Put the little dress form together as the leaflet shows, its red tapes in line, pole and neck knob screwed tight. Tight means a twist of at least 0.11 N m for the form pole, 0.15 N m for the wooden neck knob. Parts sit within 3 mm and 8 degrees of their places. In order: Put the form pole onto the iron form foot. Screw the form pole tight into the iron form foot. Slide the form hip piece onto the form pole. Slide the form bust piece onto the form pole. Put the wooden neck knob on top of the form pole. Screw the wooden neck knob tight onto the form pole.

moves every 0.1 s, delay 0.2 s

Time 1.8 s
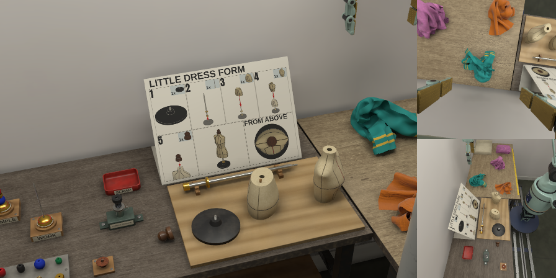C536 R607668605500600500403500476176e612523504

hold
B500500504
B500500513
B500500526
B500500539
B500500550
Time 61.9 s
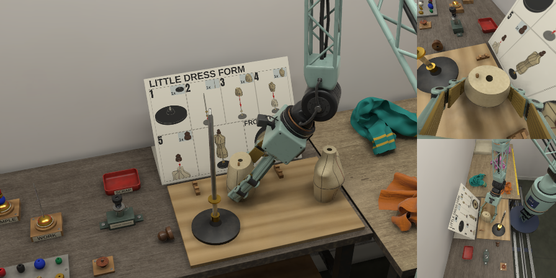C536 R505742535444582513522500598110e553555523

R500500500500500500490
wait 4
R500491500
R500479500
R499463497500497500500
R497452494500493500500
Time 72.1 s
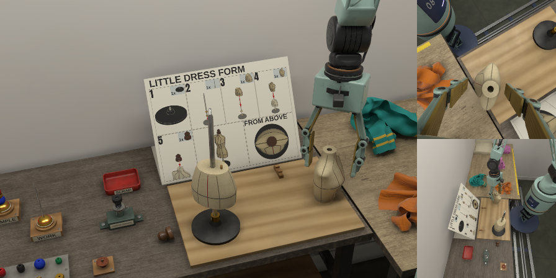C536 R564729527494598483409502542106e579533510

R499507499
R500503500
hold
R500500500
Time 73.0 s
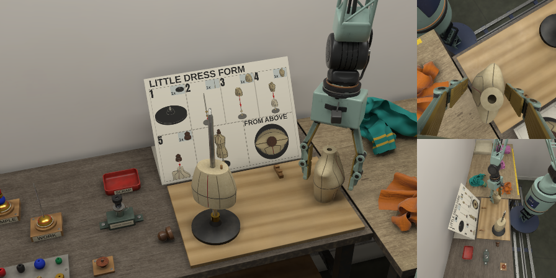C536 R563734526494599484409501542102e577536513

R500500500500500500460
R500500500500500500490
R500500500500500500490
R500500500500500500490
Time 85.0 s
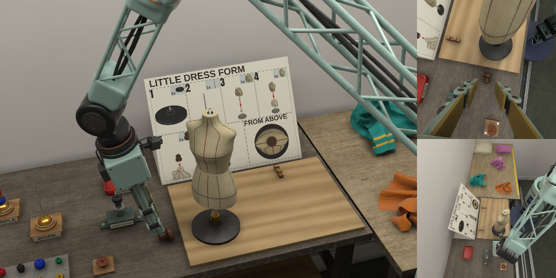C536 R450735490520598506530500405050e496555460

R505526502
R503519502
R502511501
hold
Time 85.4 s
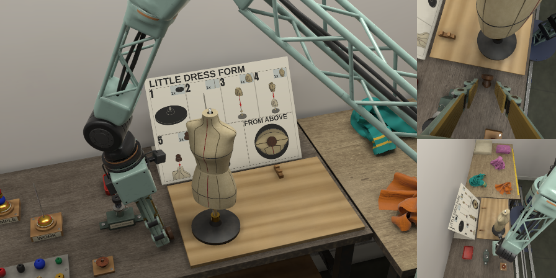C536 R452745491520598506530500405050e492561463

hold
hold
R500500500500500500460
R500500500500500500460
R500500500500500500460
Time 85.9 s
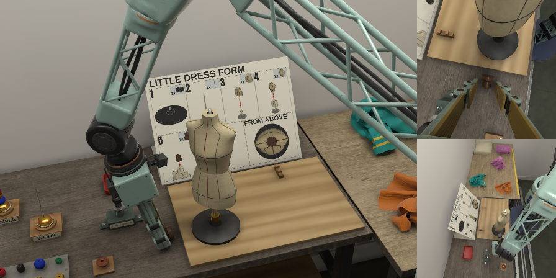C536 R453746491520598506530500405050e492562463

R500500500500500500460
R500500500500500500466
hold
hold
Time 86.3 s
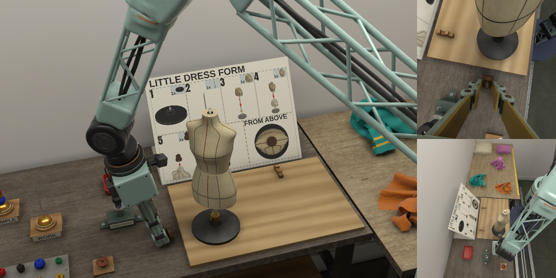C536 R453746491520598506530500405025e492562463

hold
R500491500
R501479500
R503463500499499501500
R504453501497497501500
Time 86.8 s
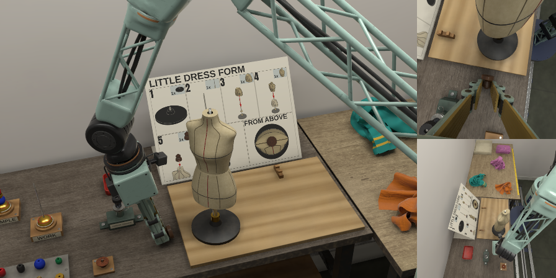C536 R453742491520598507530500405025e494558462

R508447502491494499500
R510446503486491496500
R511446503481489497500
R510446503477488499500
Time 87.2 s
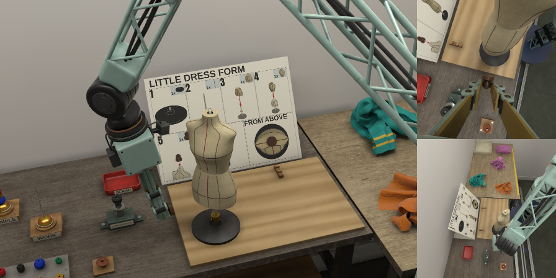C536 R456720492519598498539491408025e507545462

R511447503475488502500
R510447503473488505500
R511446503472488510500
R510446503471488513500
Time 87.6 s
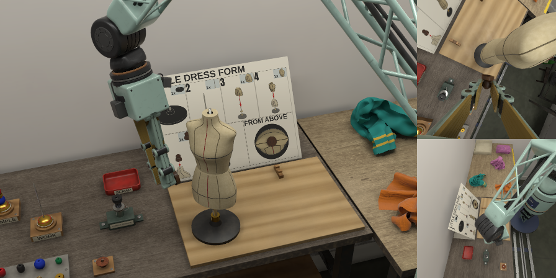C536 R461696493519594470556465425025e520539471

R510447503470488516500
R510449503470488519500
R510450503471489522500
R509451503472490525500
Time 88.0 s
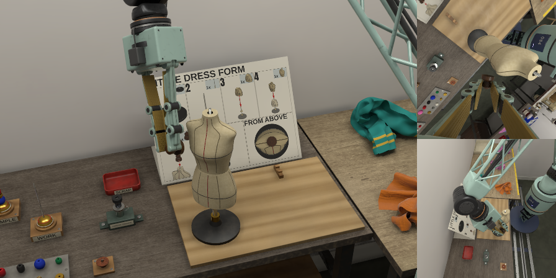C536 R465672494507578438577457454025e531537483

R510453503473492527500
R512456504473493527500
R518462506474496526500
R523471509475499525500
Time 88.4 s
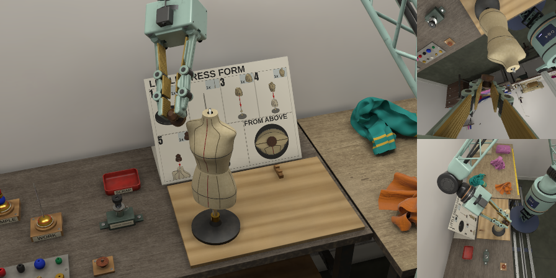C536 R470652496492551414595478478025e540539496

R531481511475503522500
R536491513476506517500
R533506511480506509500
R525519509485504503500
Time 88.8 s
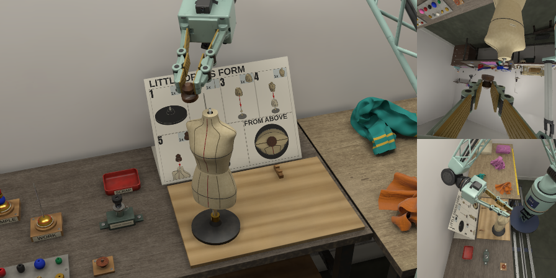C536 R482643500476515404597502477025e548546511

R513522505492501500500
R504517502
R500508499
hold
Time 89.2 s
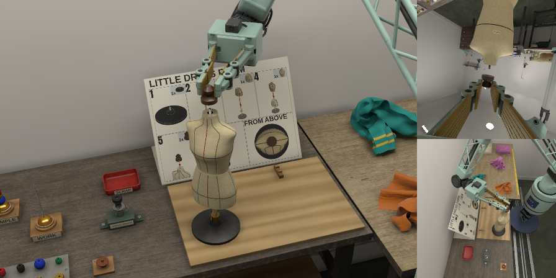C536 R489650503472500404596501472025e549556522

hold
hold
R500501500
hold
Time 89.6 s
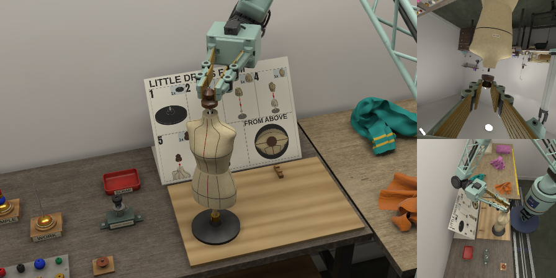C536 R489650503472502404596501472025e549555521

R500502501
R500504501
R500505501500500501500
R500505501
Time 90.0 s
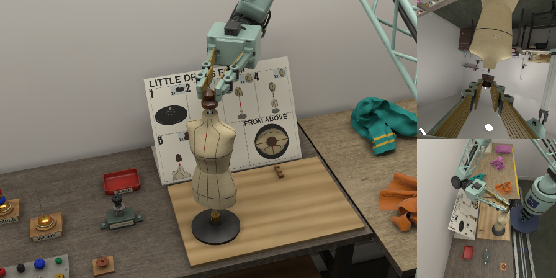C536 R489652503472501404596501472025e549556522

R500505501
R500505500
R500505500
R500505500
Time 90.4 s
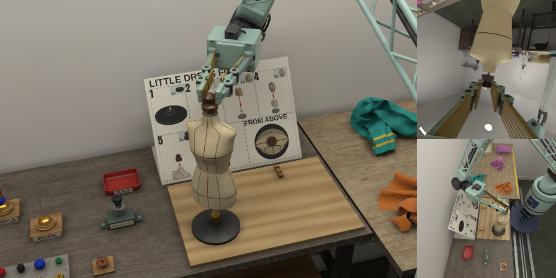C536 R489654503472501404596501472025e548558523

R500504500
R500503500
R500503500
hold
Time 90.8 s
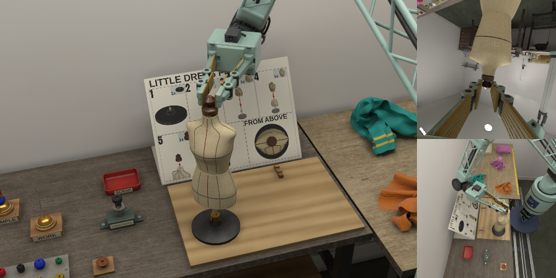C536 R489655503472501404596501472025e548559524

R500500500
hold
hold
hold
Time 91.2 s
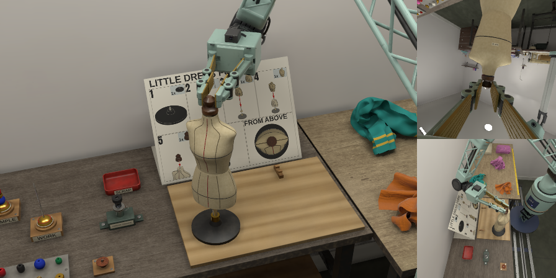C536 R489655503472501404596501472025e548559524

hold
hold
R500500500500500500523
hold
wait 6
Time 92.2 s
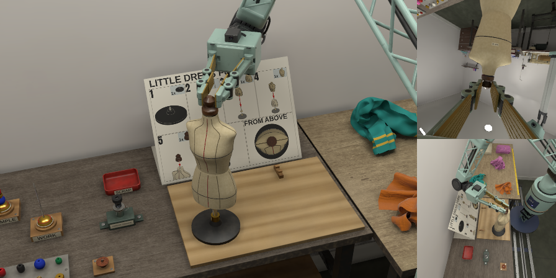C536 R489655503472501404596501472028e548559524

hold
hold
R500500500501499500500
R500499499504498499500
R499498498510495498500
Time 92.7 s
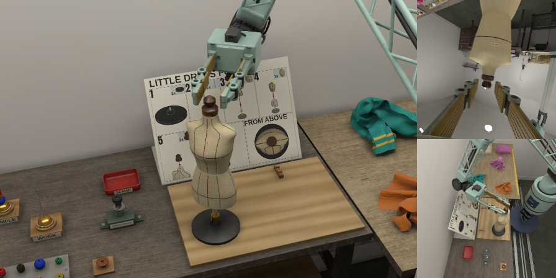C536 R489655503472501404596501473048e548559524

R500497497516491496500
R500498497520488495500
R500499498523487496500
R499499498524487497500
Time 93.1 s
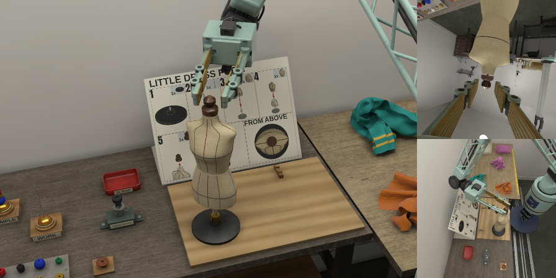C536 R489654502482518403598502482048e547550515

R500498497524487498500
R500499498524486500500
R500499498524486501500
R499498498524486502500
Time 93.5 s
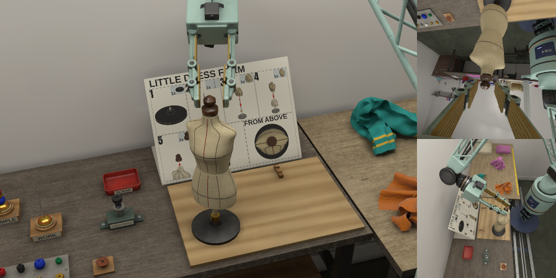C536 R489654501501551414600501502048e545537498

R499498498525486503500
R500498498525486504500
R500498498525486506500
R499498498525486508500
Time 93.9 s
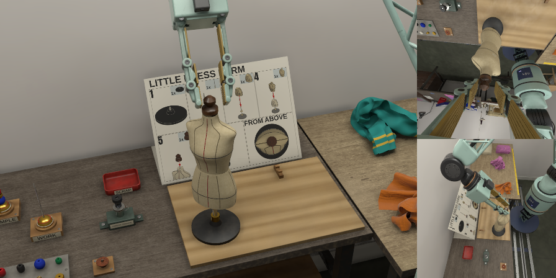C536 R489653501514577438597501524048e548525478

R499498498525486509500
R499499498525486510500
R499499497524486512500
R499498496520488511500
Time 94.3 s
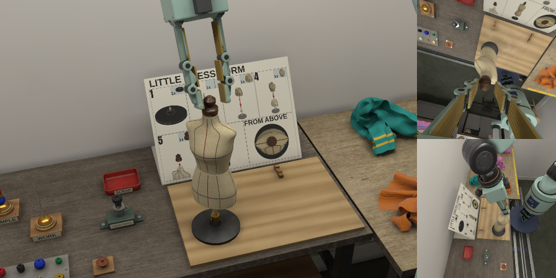C536 R489653500513595472590501544048e559512456

R499498497515491509500
R499499498509495505500
R500499498503498502500
hold
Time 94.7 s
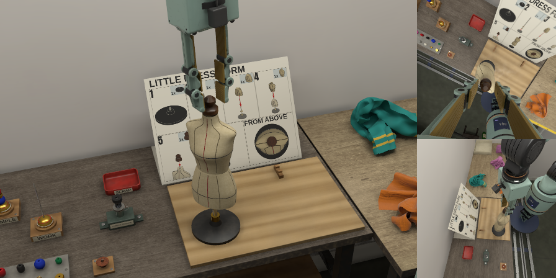C536 R488652499500600500581500559048e570505442

hold
hold
R501501500500492500487
R501501500500484500460
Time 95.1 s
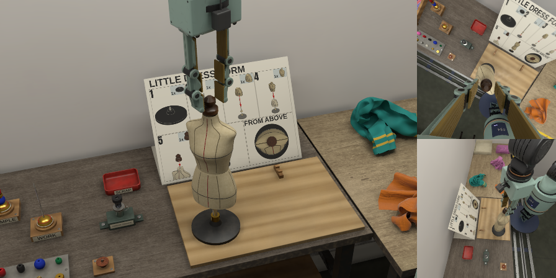C536 R488652499500600500580500559048e571505442

R500501499500488500460
R500501500500496500460
R500500500500500500472
R500500500500503500500
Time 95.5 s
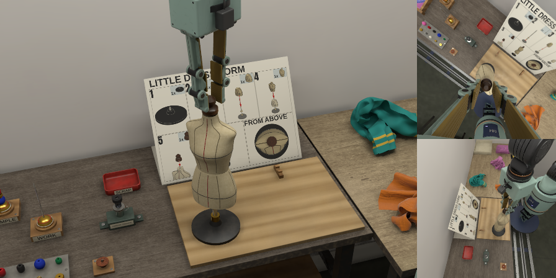C536 R488653499500600500570500571025e571505442

R500500500500517500500
R500500500500532500500
R500500500500539500500
R500500500500539500500
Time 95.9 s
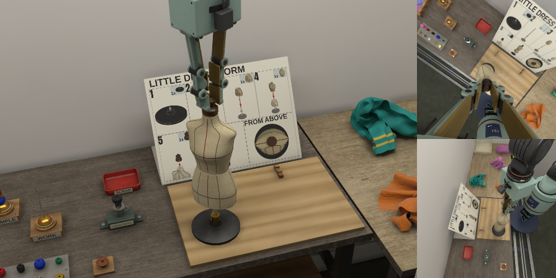C536 R488653499500600500582500558025e571505442

R500500500500539500500
R500500500500539500500
R500500500500539500500
R500500500500539500500
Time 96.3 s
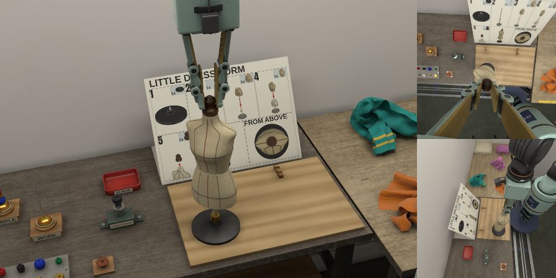C536 R488653498500600500600500501025e571505442

R500500500500540500500
R501500500500540500500
R501500500500539500500
R500500500500539500500
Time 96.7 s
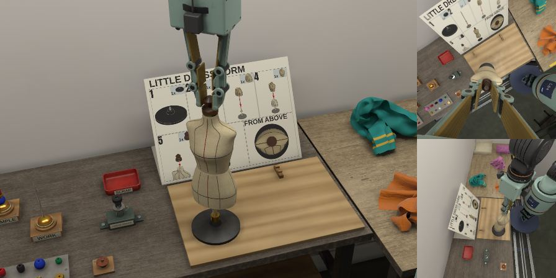C536 R488653498500600500583500444025e571505442

R500500500500539500500
R500500500500539500500
R501500500500540500500
R501500500500540500500
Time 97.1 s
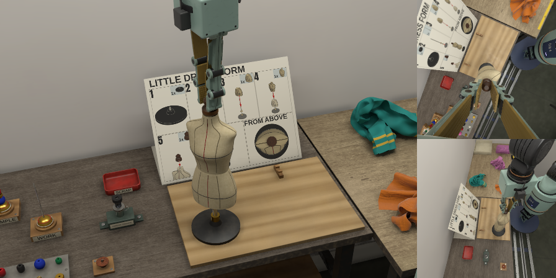C536 R488653498500600500536500407025e571505442

R501500500500539500500
R500500500500539500500
R500500500500539500500
R500500500500539500500
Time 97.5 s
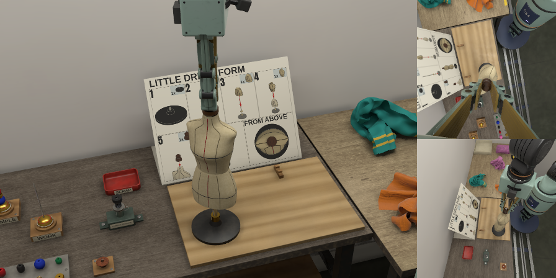C536 R488653499500600500477500403025e571505442

R501500500500539500500
R501500500500539500500
R501500500500540500500
R500500500500541500500
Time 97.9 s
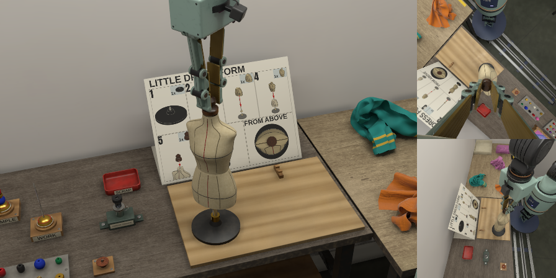C536 R488653499500600500426500433025e571505442

R500500500500541500500
R500500500500540500500
R500500500500540500500
R500500500500541500500
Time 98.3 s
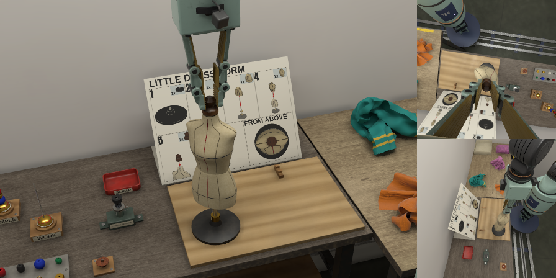C536 R488653499500600500401500489025e571505442

R500500500500541500500
R500500500500541500500
R500500500500541500500
R500500500500541500500
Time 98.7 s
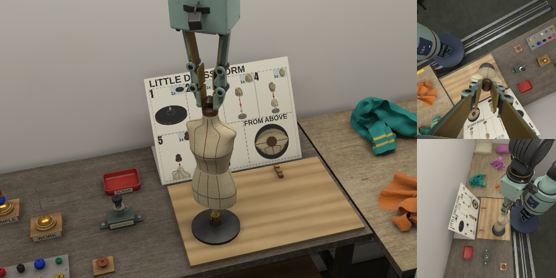C536 R488653499500600500413500549025e570505442

R500500500500540500500
R500500500500541500500
R500500500500541500500
R500500500500541500500
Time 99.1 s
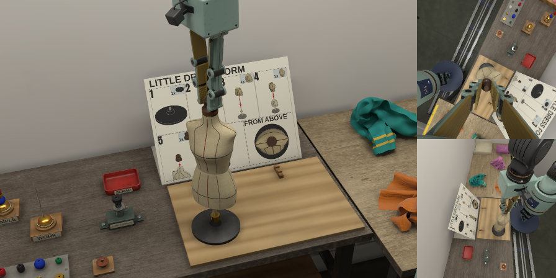C536 R488653499500600500458501591025e570505442

R500500500500540500500
R500500500500539500500
R500500500500533500500
R500500500500518500500
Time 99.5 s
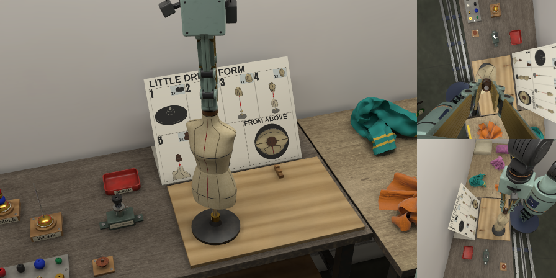C536 R488653499500600499519501598025e570505442

hold
hold
R500500500500483500512
R500500500500466500500
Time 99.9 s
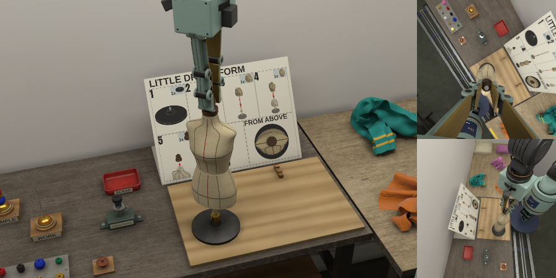C536 R488653499500600499541501591025e570505442

R500500500500460500500
R500500500500460500500
R500500500500460500500
R500500500500460500500
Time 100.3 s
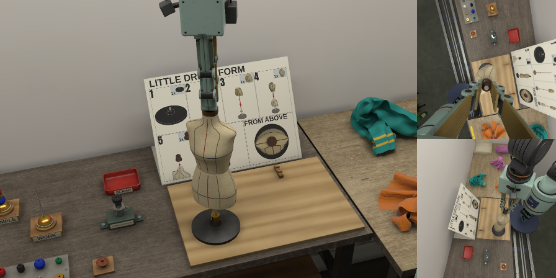C536 R488653499500600499495501600025e570505442

R500500500500461500500
R500500500500461500500
R500500500500460500500
R500500500500460500500
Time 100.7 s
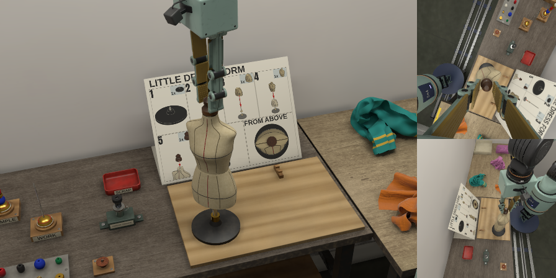C536 R488653499501600500438501579037e570505442

R500500500500460500500
R500500500500461500500
R500500500500461500500
R500500500500461500500
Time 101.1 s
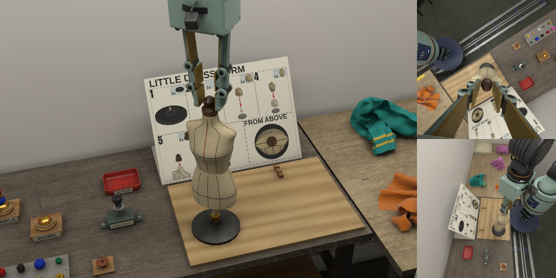C536 R488653499501600500404501529037e570505442

R500500500500461500500
R500500500500460500500
R500500500500460500500
R500500500500461500500
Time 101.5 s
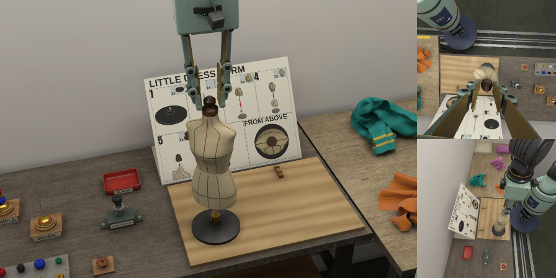C536 R488653499500600500405500469037e570505442

R500500500500461500500
R500500500500460500500
R500500500500460500500
R500500500500461500500
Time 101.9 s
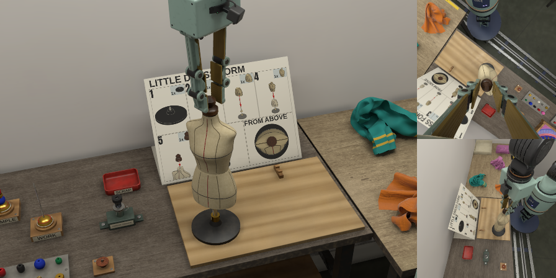C536 R488653499500600500439500420037e571505442

R500500500500461500500
R500500500500460500500
R500500500500461500500
R500501500500461500500
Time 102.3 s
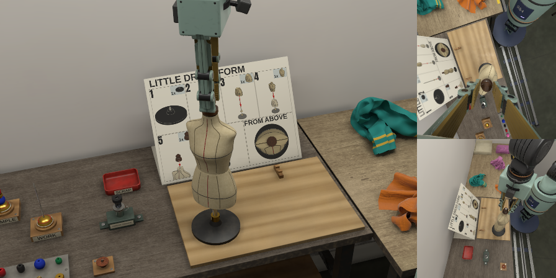C536 R488653499500600500496500400037e571505442

R500501500501460500500
R500500500501460500500
R501499500500461500500
R500500500500474500463
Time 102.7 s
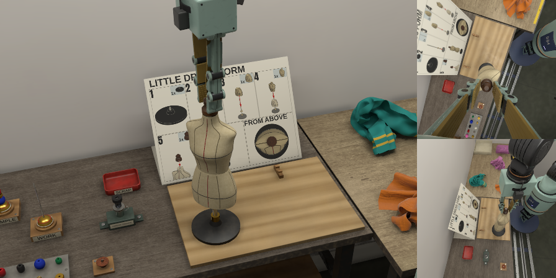C536 R488653499500600500554501416037e571505442

R500500500500504500500
R500500500500530500500
R500500501500540500500
R500500500500540500500
